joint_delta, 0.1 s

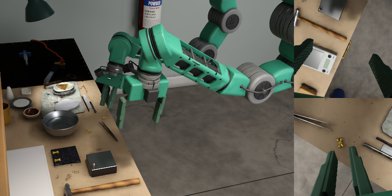R joints -6 -21 41 88 162 105 -68, 475 -122 34, 31 29 -90, 68 -73 0, 21. L joints 4 -17 87 52 117 159 -153, 480 248 219, 10 -10 -99, -99 -13 -9, 104. Torso joints 242. Base. Camera 807 1116 839, -32 -80 -51, -94 34 6

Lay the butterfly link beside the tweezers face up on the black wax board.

R493512490487506482513500 L500501500499500500500500 B500500500
